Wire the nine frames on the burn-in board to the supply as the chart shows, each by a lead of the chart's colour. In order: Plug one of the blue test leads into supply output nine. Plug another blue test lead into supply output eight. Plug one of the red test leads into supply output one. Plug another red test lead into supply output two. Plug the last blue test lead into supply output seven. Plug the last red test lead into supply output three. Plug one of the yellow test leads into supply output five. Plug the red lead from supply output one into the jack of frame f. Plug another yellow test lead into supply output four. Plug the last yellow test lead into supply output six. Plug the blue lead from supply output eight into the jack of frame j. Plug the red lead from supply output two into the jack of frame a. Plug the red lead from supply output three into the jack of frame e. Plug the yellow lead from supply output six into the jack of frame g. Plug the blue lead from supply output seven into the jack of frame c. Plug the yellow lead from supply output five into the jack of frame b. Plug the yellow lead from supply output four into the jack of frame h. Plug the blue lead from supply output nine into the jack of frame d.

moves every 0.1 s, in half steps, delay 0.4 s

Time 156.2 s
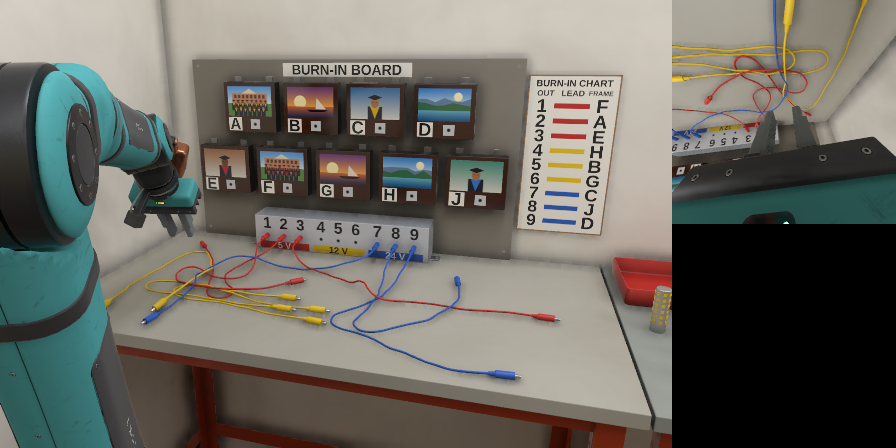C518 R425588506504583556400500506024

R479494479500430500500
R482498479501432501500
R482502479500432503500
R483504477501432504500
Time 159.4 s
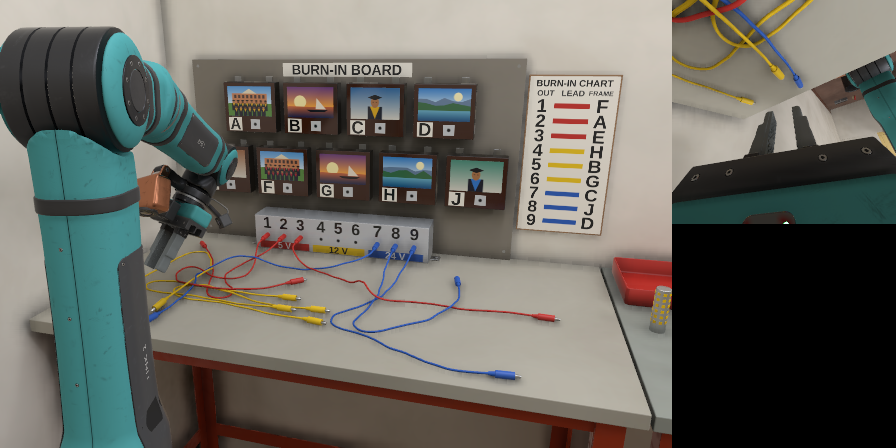C518 R415601491461576448580500440024

hold
R501504499
hold
hold
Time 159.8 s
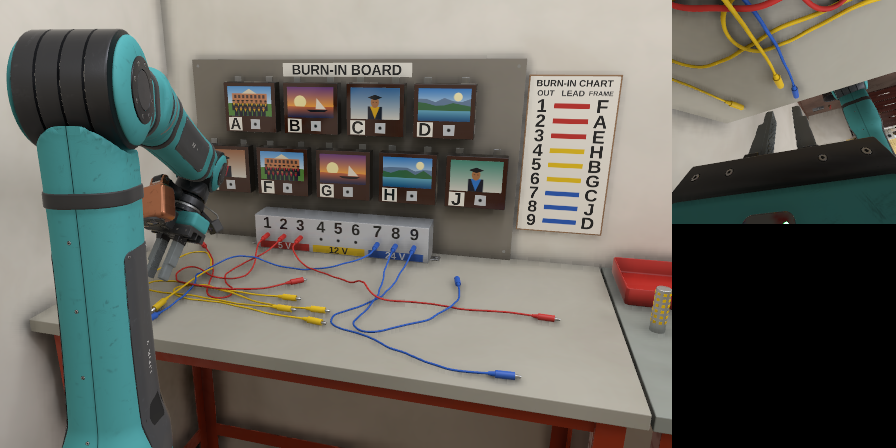C518 R415606491470576442589500454024

hold
hold
R499506499
R499518499501498499500
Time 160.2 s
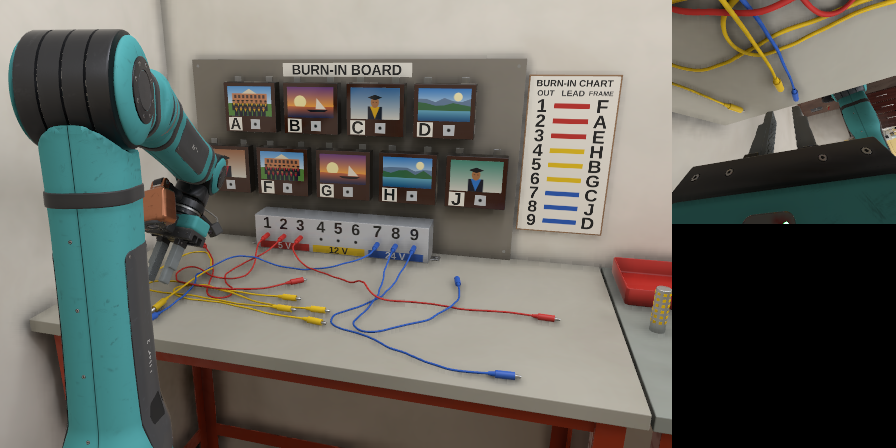C518 R415607491471576442589500455024

R494536500
R493550501
R496552501503498500500
R497544500
R501528499
R500514497
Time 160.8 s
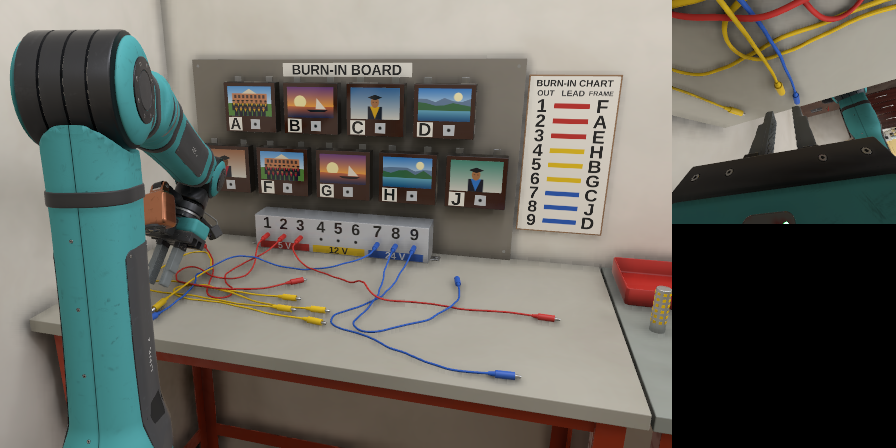C518 R415609491471576442589500455024

R501506499
hold
R499498499
R499498499
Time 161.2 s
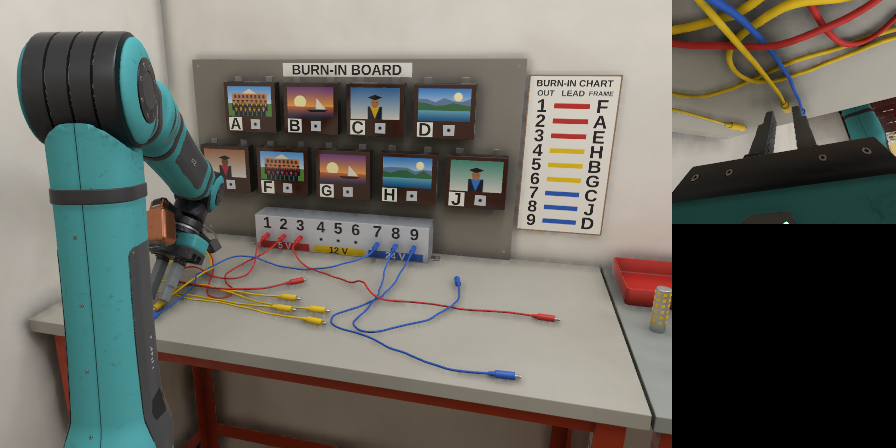C518 R414617491472577443590500456024

R497498500
R497498500
R497498500
hold
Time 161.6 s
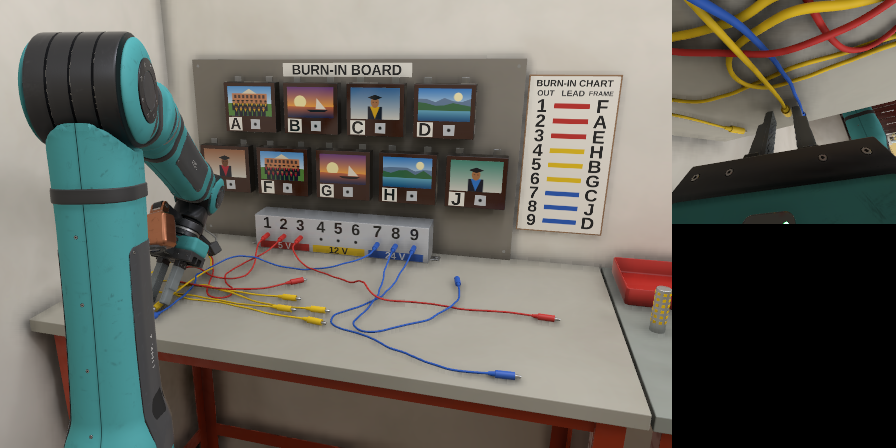C518 R414618492472577443590500456024

R499504499
R500508497
R500510497
hold
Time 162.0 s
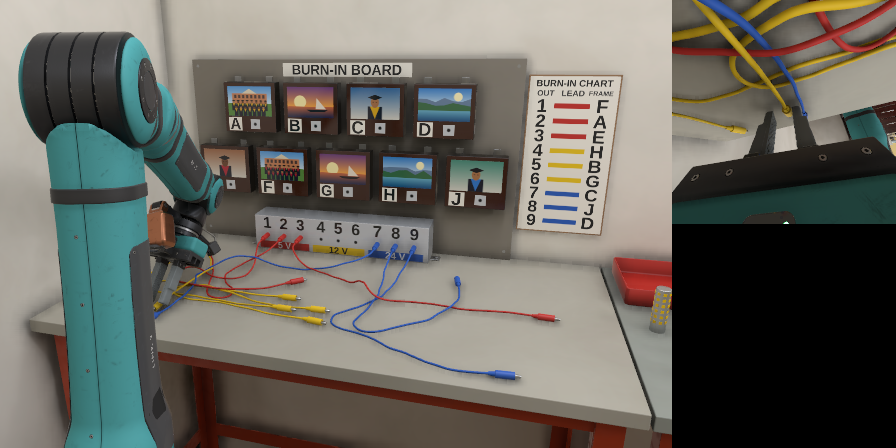C518 R413618492472577443590500456024

R501500499
R501498499500500500476
hold
hold
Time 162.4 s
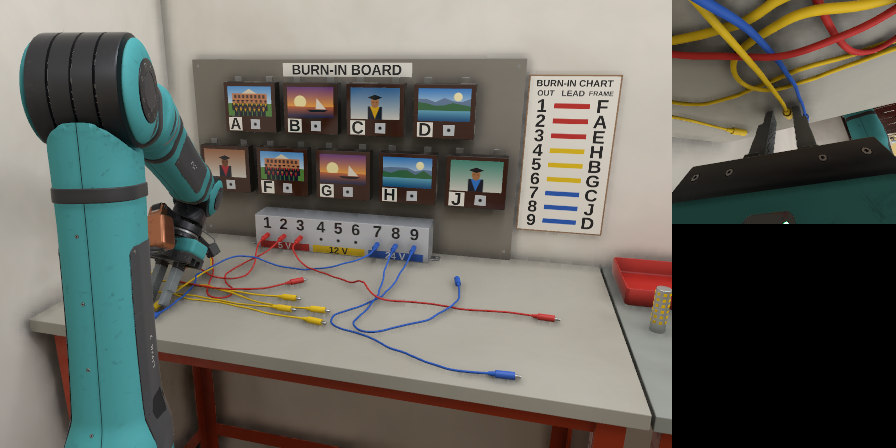C518 R413619492472577443590500456024

hold
hold
hold
R501484499
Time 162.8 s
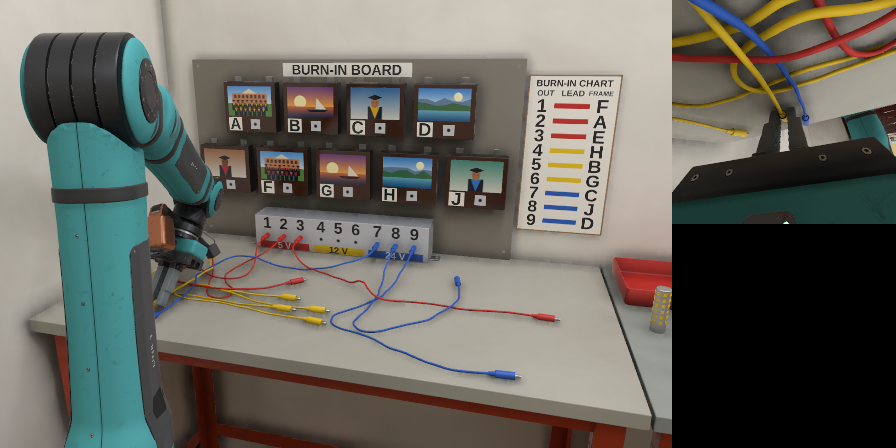C518 R413619492472577443590500456011

R501464499500502500500
R506432503500514500500
R510406507500528500500
R517400514499544501500
R522406520499556501500
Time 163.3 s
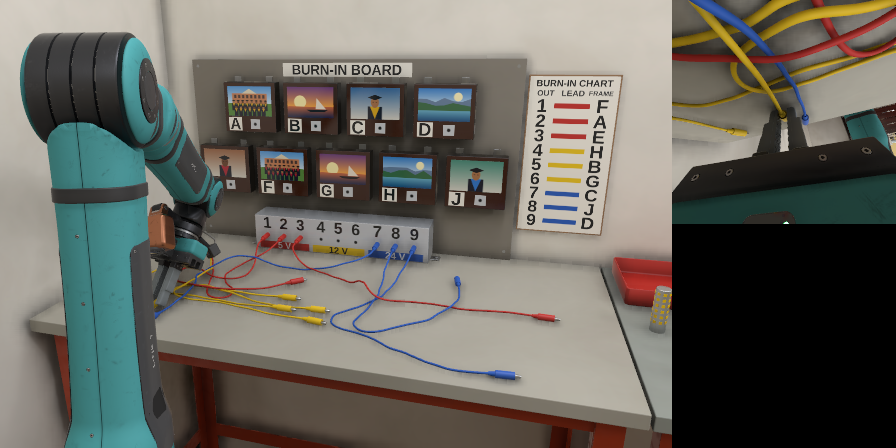C518 R413618492472577443590500456010

R532426527497562503500
R542440534499566501500
R550454540500566503500
R558464542501566501500
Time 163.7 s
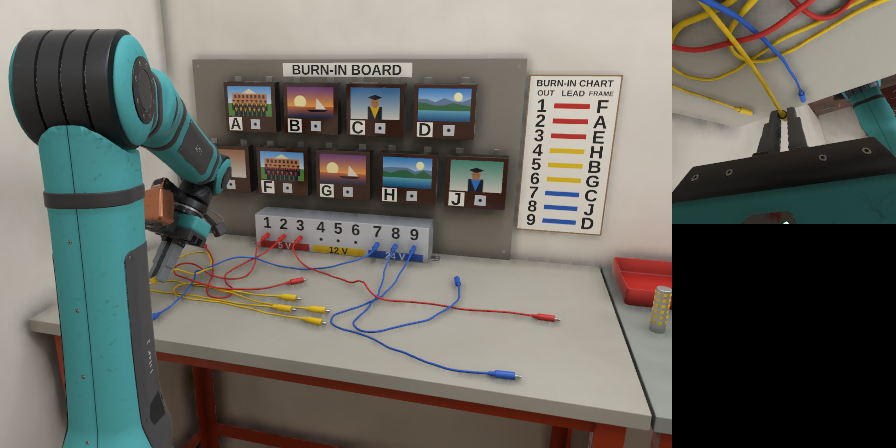C518 R415605494464577447582500443010

R562472543501566501500
R565478543500566500500
R566482542500568500500
R569486542501568499500
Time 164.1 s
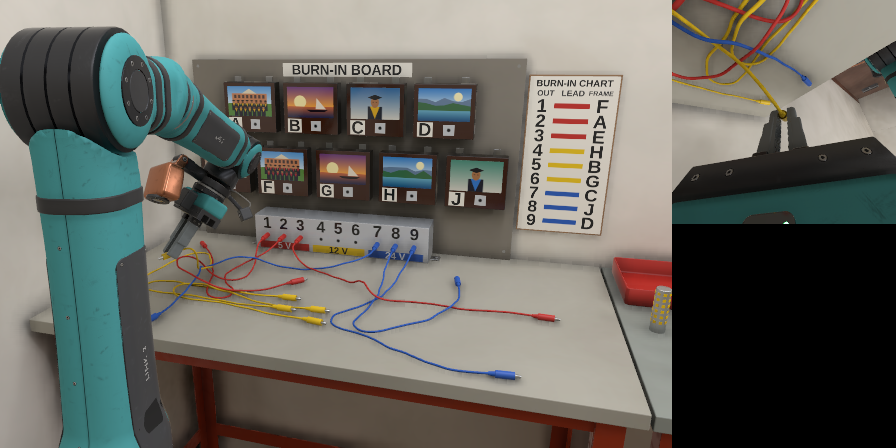C518 R421596499446576463557500418010

R569486539503566500500
R572488539503566500500
R573488538501566501500
R573490538501568501500
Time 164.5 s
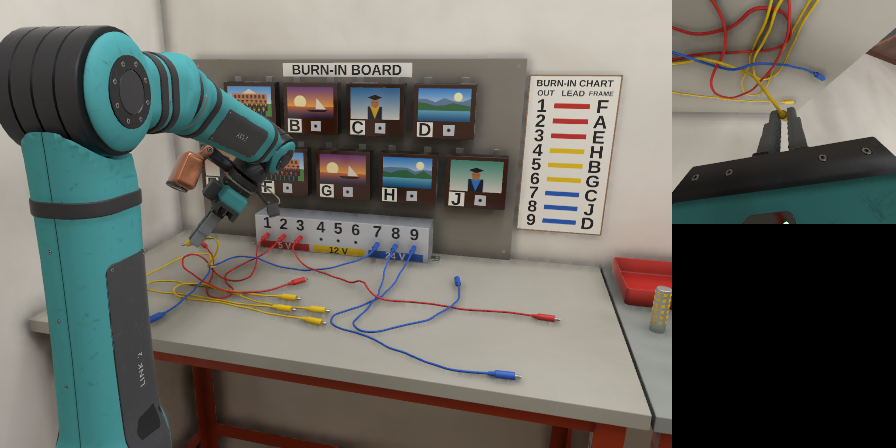C518 R431593506436575484524499403010

R573490535501568501500
R573492535503566503500
R575490533503566503500
R576490535504566504500
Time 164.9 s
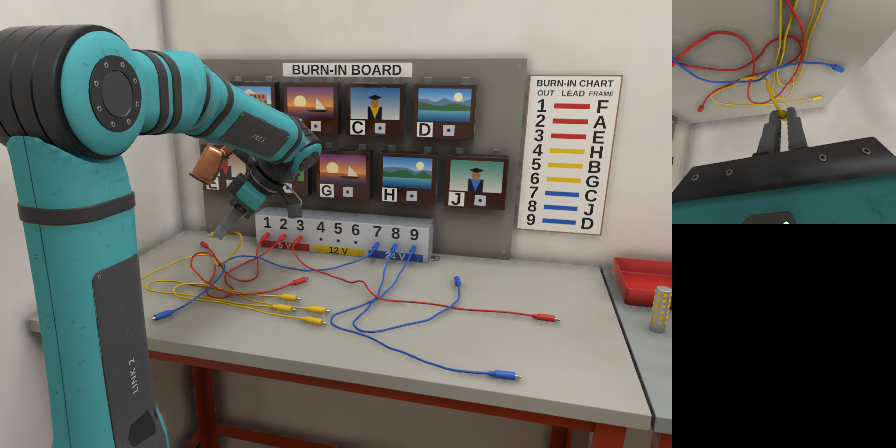C518 R443591513434575508488500401010

R575492533504568504500
R575492533506568506500
R575494533507566504500
R576494532507566504500
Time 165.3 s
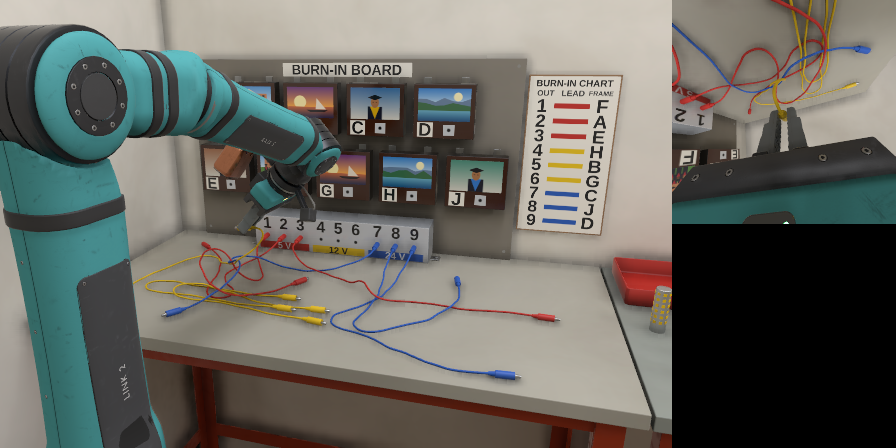C518 R454590518440574531453500412010

R575498533508566503500
R575500536508568503500
R572504539510566502500
R570508540510566502500
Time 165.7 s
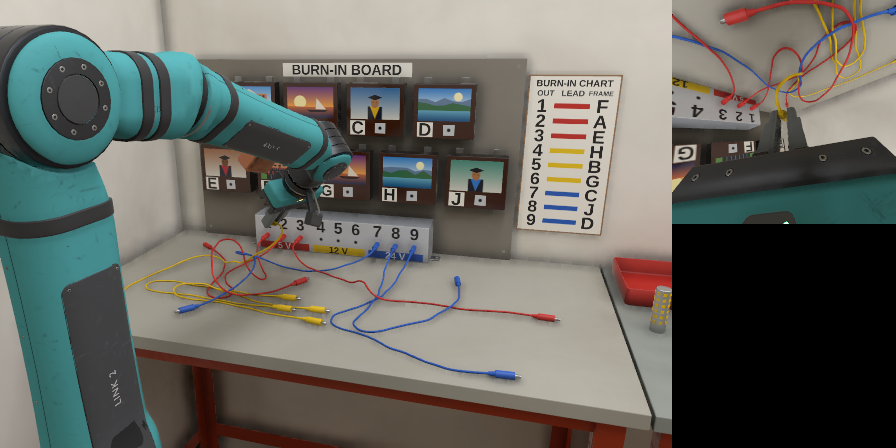C518 R466589524453571553425500434010

R566514542510566502500
R563520545508568500500
R557526547509566497500
R552532550509564497500
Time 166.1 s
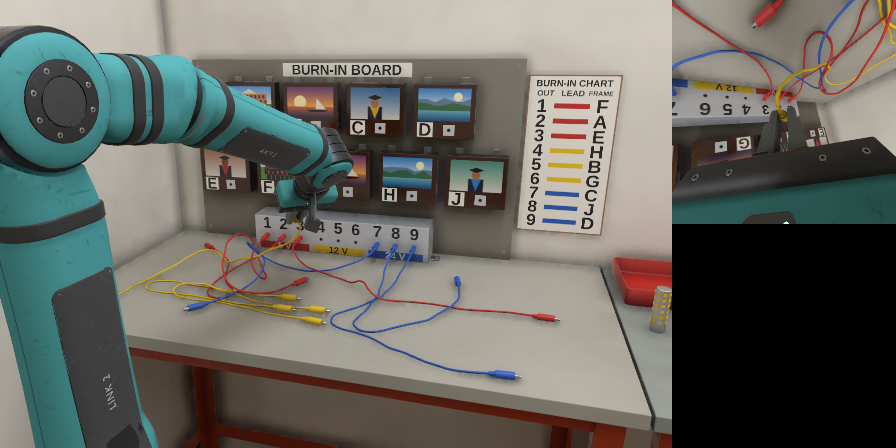C518 R478589530474567569406500465010

R545536551507558496500
R538538553506548497500
R529540553506534497500
R522540548504522499500
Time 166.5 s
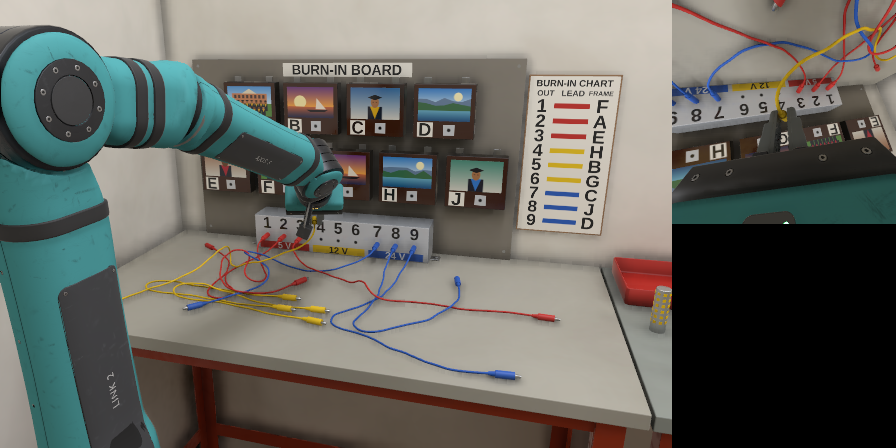C518 R489593537500564577400500500010

R517534540
R511526528
R505516517
hold
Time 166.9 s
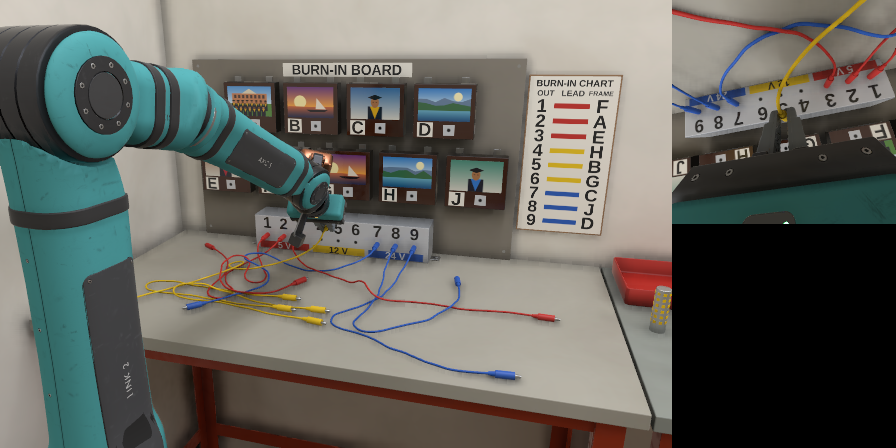C518 R495599545520562576403500526010

hold
hold
hold
hold
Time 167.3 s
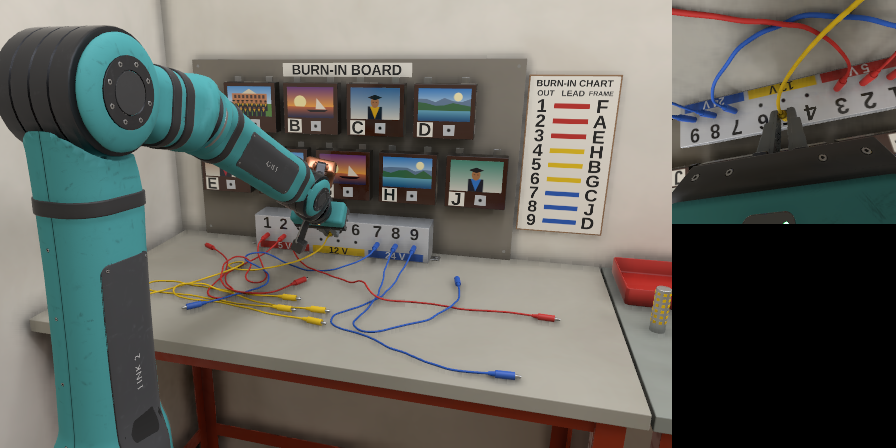C518 R497604550523561575404500529010

hold
R499498499
hold
hold
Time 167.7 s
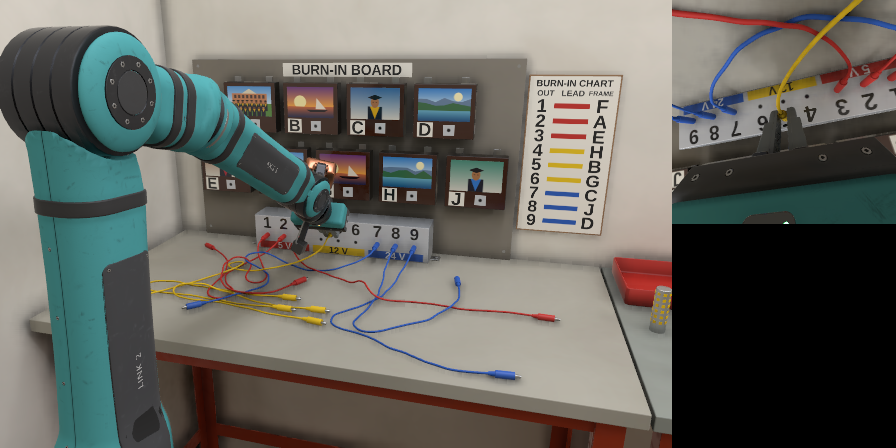C518 R497604550523561575404500529010

hold
hold
R500504500
R501514501
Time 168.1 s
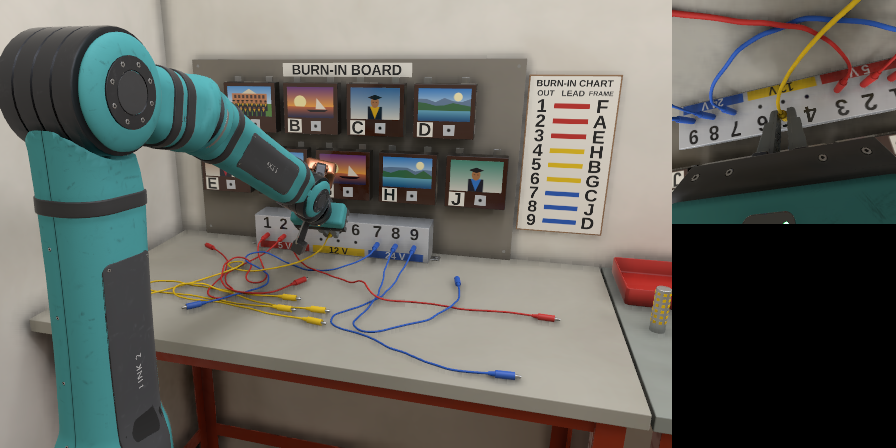C518 R497604550523561575404500529010

R501526504500502500500
R504534507
R506534509
R506530511
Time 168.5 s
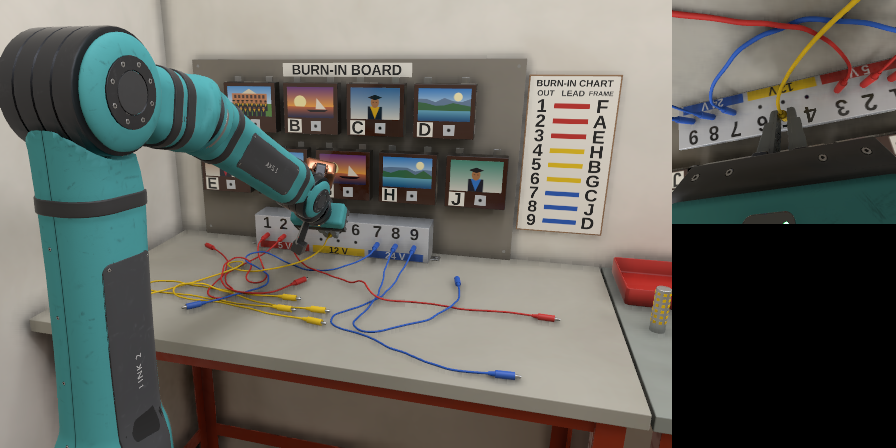C518 R497605550523561575404500529010

R506520511
R504510513
R503502511
R504498513
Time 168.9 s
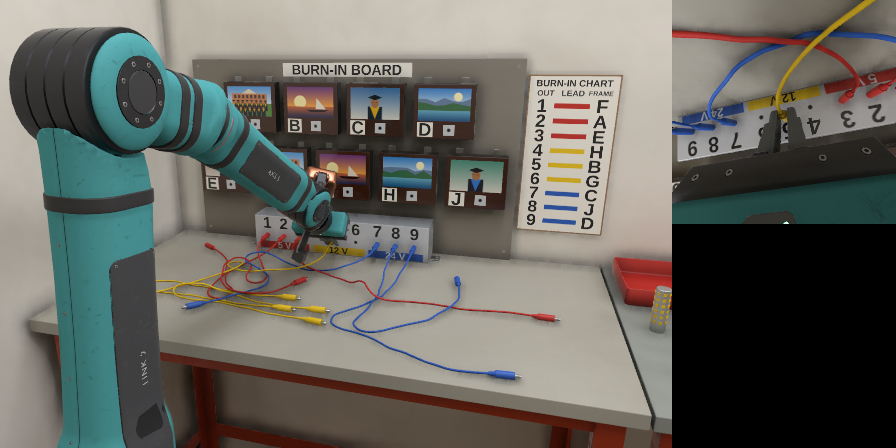C518 R497610551523562575405500530010

R506498514
R505498517
R505496520500500500500
R505496523
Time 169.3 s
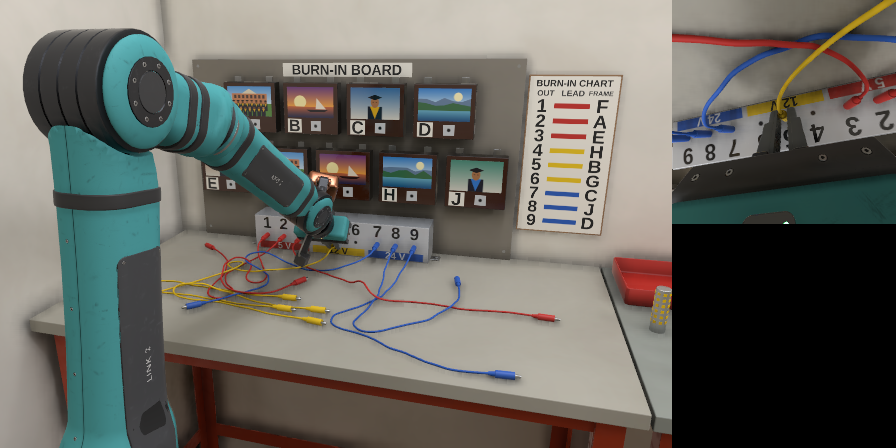C518 R498612554524562575405500530010

R505496523
R505496520
hold
hold
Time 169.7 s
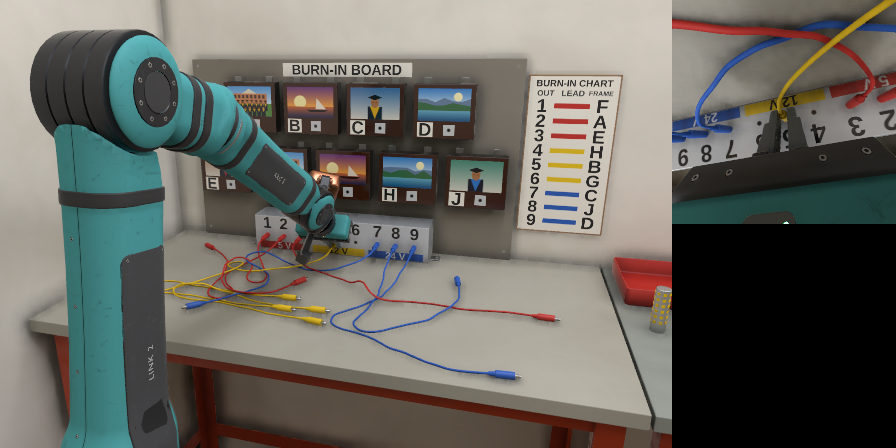C518 R499612555523562575404500530010

R500498506
R497498497
R497498494
hold
hold
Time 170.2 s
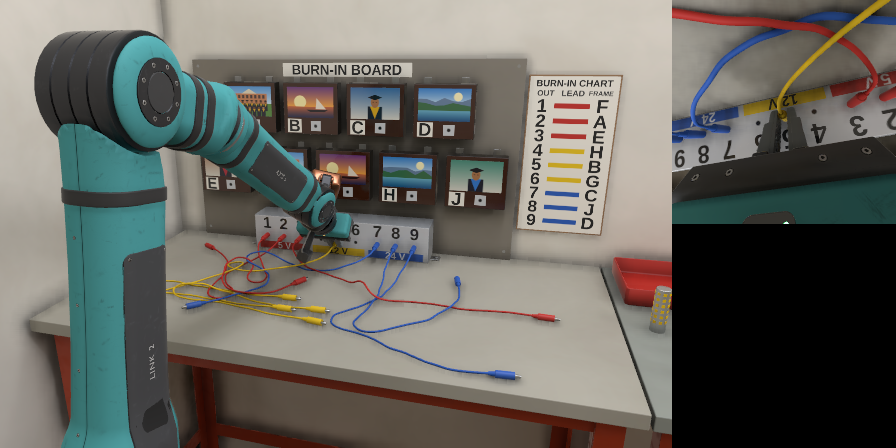C518 R499612556523563574404500529010

hold
R499496496500500500513
hold
hold
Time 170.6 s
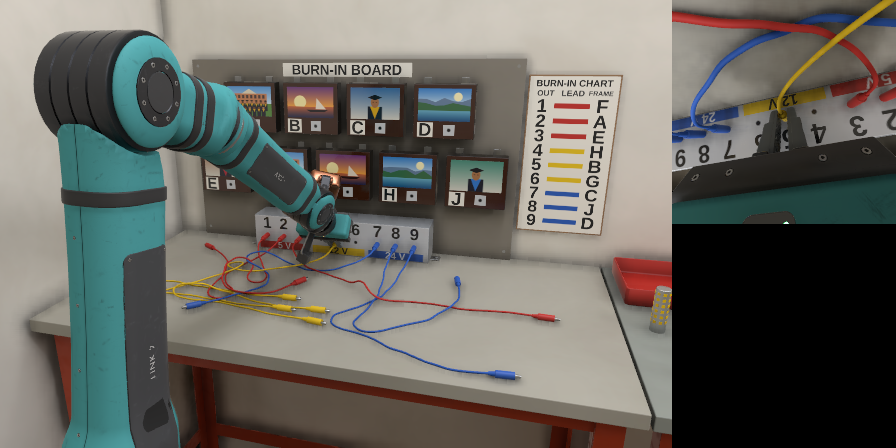C518 R499612556523562575405500530010

hold
R499496499
R497486491
R495474483
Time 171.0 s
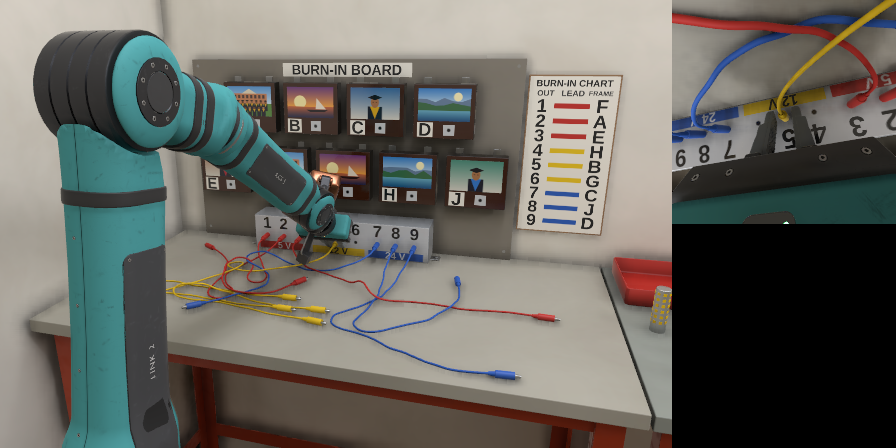C518 R499612556524562575405500530023

R490458470499504501500
R488450462499508501500
R485446456496512501500
R482446450493518501500
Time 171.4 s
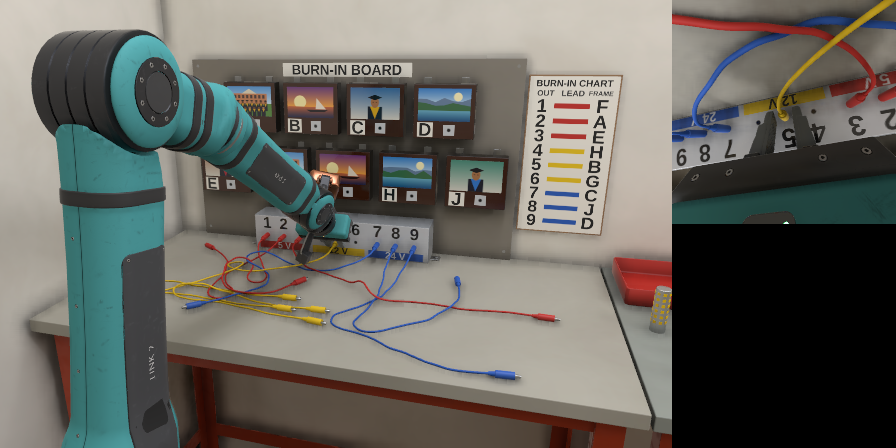C518 R499612556523562575405500530023

R475444438491524503500
R468442419490532504500
R456450398490538504500
R445464386491542503500
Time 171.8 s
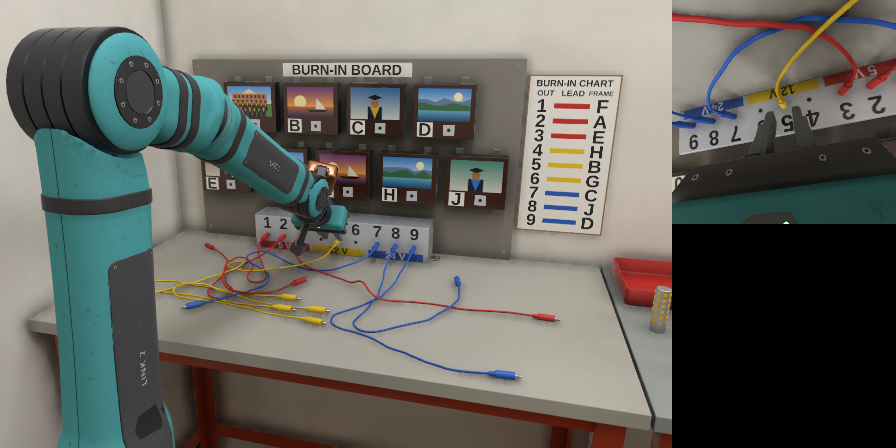C518 R497605551525563574405500533023

R436494386494544503500
R436520395499542501500
R447544417499534501500
R464554443499526501500
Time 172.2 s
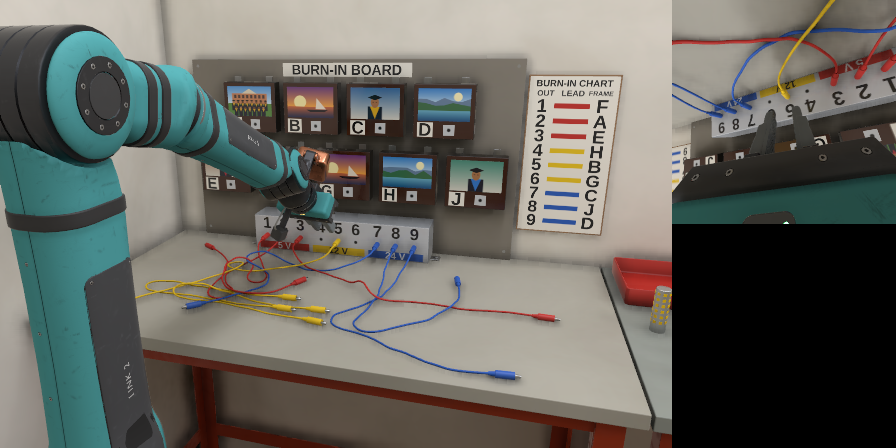C518 R492597540534567566411500546023

R478550469499516501500
R489540486
R494526491
R499514496
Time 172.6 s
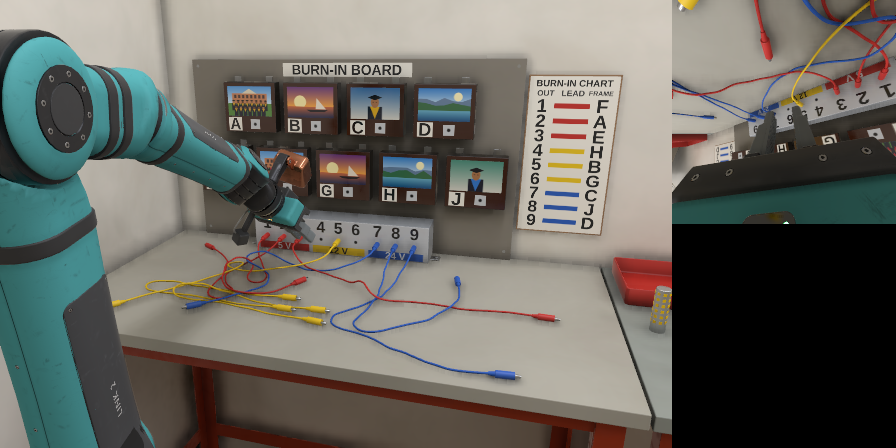C518 R482598523547569556424500564023

hold
hold
hold
hold
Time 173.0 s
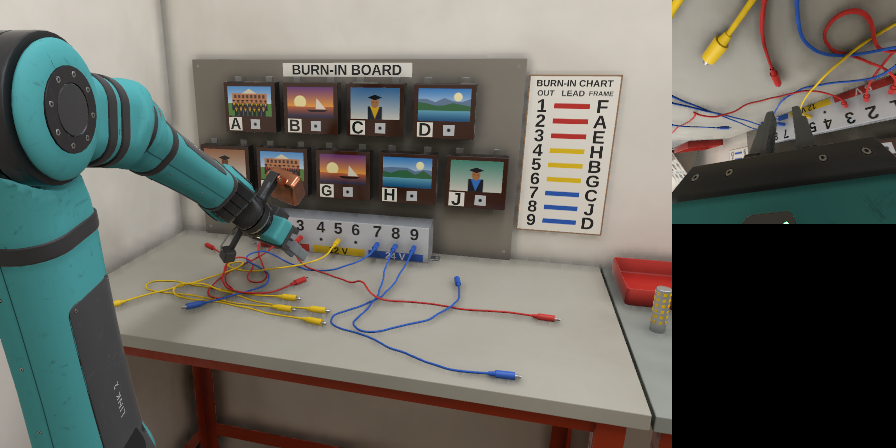C518 R480606519550569552428500570023

R499506499501500499500
R499514499504500496500
R500524497509500492500
R500530494514502486500
R500536494516502485500
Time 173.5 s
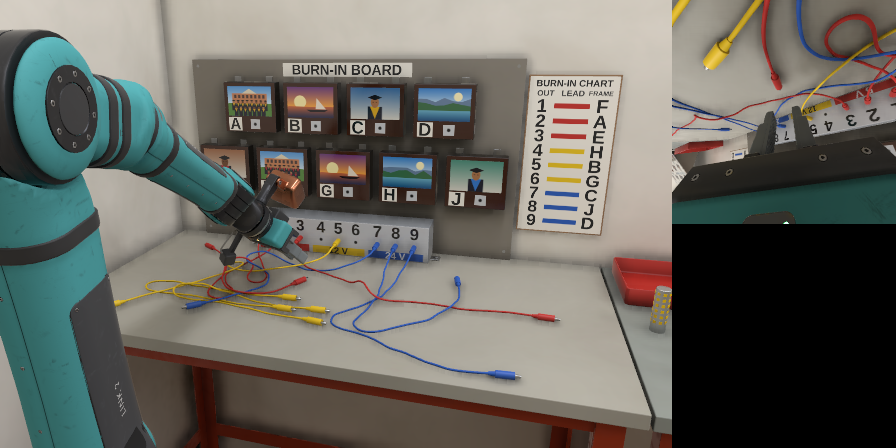C518 R480607519550569552428500570023

R499540496516500485500
R500542497511500489500
R499540499
R499530499
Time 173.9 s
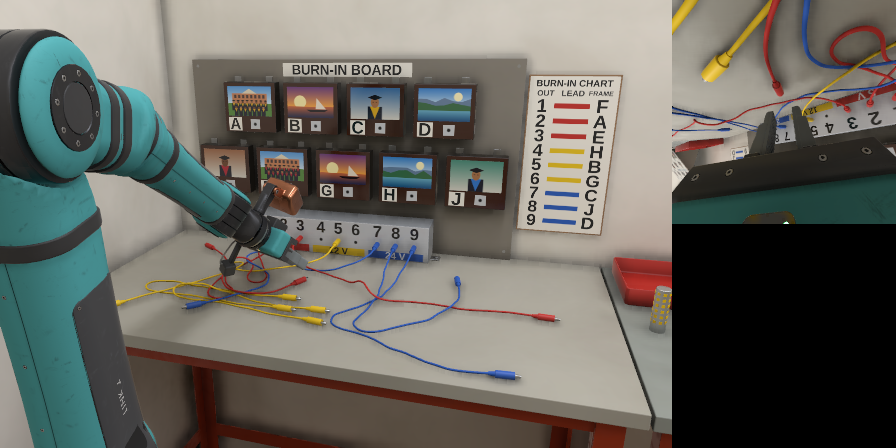C518 R480610519554564555429500570023

hold
R500506497
hold
hold
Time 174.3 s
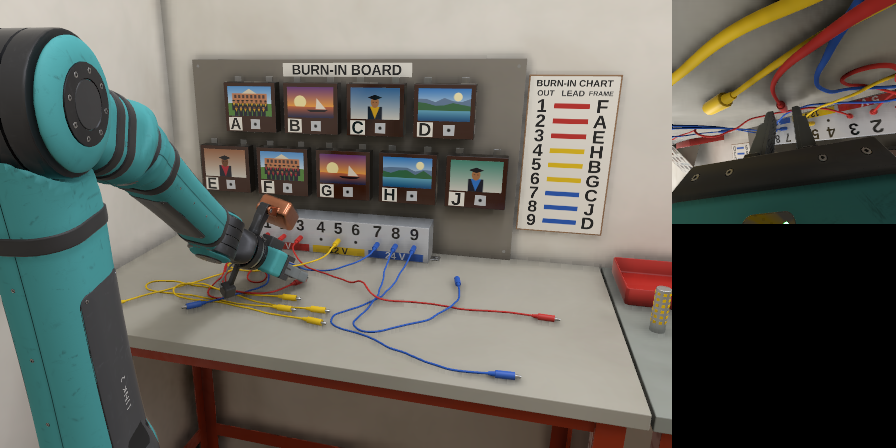C518 R480617519558558558429500570023

R499498499500500500476
hold
hold
hold
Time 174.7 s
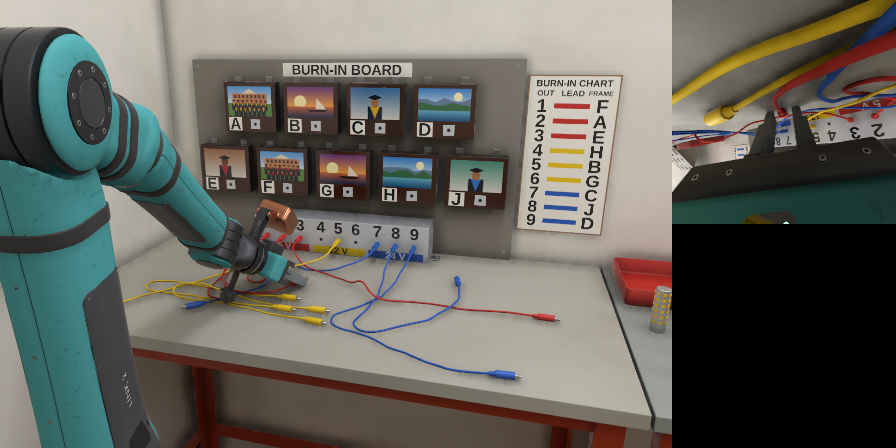C518 R480619519558557558429500570023

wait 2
R499484501
R496464507500498500500
R490432524500492500500
R483406545499484501500
R474388565497476503500
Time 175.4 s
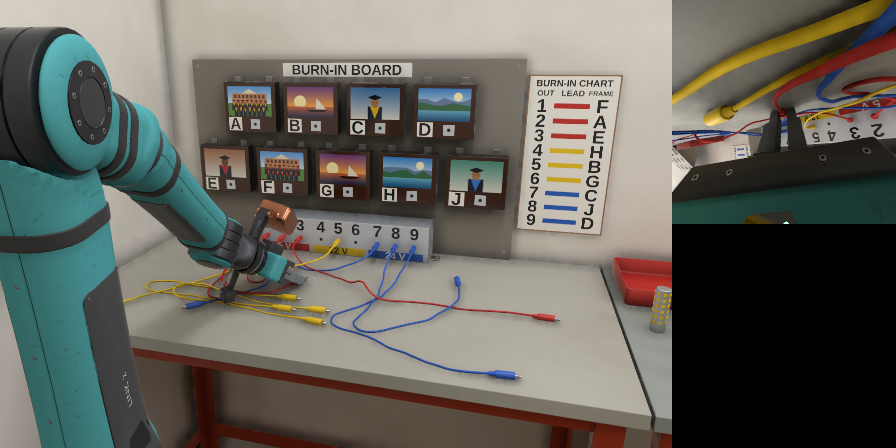C518 R480619519558557558429500570010

R468382582496468504500
R464382592497464503500
R461384600500462503500
R459390607503462500500
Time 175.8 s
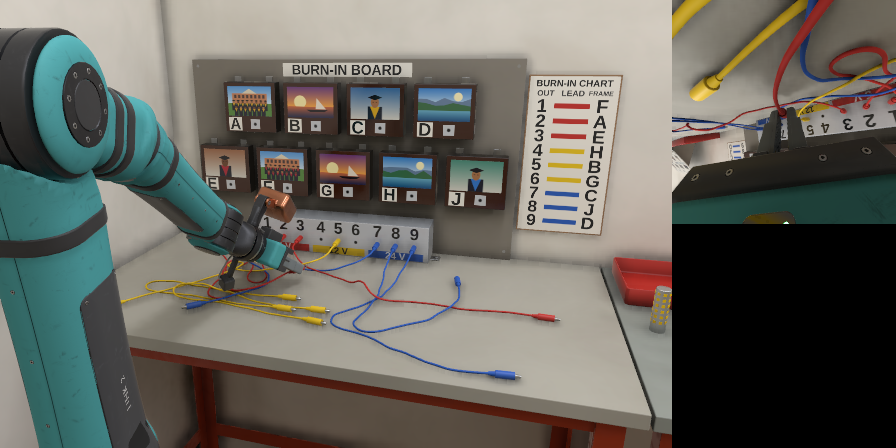C518 R478611522556558560427501568010

R461396614507462499500
R465414621509462497500
R470432624509466497500
R479460613506474497500
